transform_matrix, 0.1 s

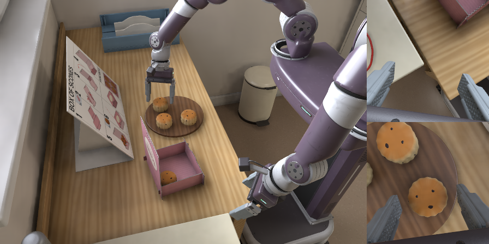R 514 -293 55, 13 32 -94, 91 -41 -1, 82. L 413 233 120, 34 -31 -89, -68 -73 0, 94. Base. Camera 683 579 803, -21 -68 -70, -96 28 1
right matrix: 0.387 0.912 0.133 0.514 0.855 -0.410 0.319 -0.293 0.345 -0.010 -0.938 0.055; gripper: 0.082
left matrix: 0.652 -0.679 0.337 0.413 -0.604 -0.734 -0.312 0.233 0.459 0.000 -0.889 0.120; gripper: 0.094
base: 0.000 0.000 0.000

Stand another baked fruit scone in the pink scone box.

right matrix: 0.388 0.911 0.138 0.514 0.854 -0.412 0.317 -0.292 0.346 -0.005 -0.938 0.048
left matrix: 0.652 -0.679 0.337 0.413 -0.604 -0.734 -0.312 0.233 0.459 0.000 -0.888 0.120
